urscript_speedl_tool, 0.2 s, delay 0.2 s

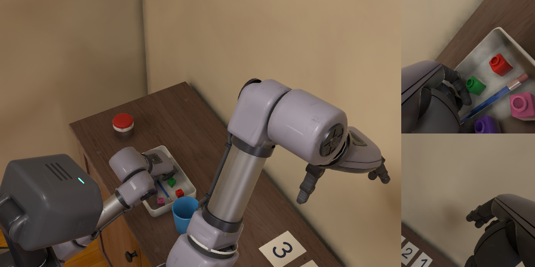R 217 669 537, 0 100 2, 81 -1 58, 96, tips 15 -12 123, 26 105 124, 5 106 125, -16 106 122, -40 102 103. L -91 1253 990, -13 97 22, -77 4 -63, 8, tips 16 -30 109, 22 -63 109, 5 -43 75, -11 -40 66, -27 -38 60. Base. Camera 1257, 2 73 69, 100 -2 0

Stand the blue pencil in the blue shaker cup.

speedl(in_tool([0.000, 0.000, 0.000, 0.00, 0.00, 0.00]), a=5) # right
rq_move(0) # right
set_thumb([0.000, 0.000, 0.000]) # right
set_index([0.000, 0.000, 0.000]) # right
set_middle([0.000, 0.000, 0.000]) # right
set_ring([0.000, 0.000, 0.000]) # right
set_little([0.000, 0.000, 0.000]) # right
speedl(in_tool([0.000, 0.000, 0.000, 0.00, 0.00, 0.00]), a=5) # left
rq_move(254) # left
set_thumb([0.000, 0.000, 0.000]) # left
set_index([-0.001, 0.010, 0.000]) # left
set_middle([0.000, 0.000, 0.000]) # left
set_ring([0.000, 0.000, 0.000]) # left
set_little([0.000, 0.000, 0.000]) # left
set_base([0.000, 0.000, 0.00])
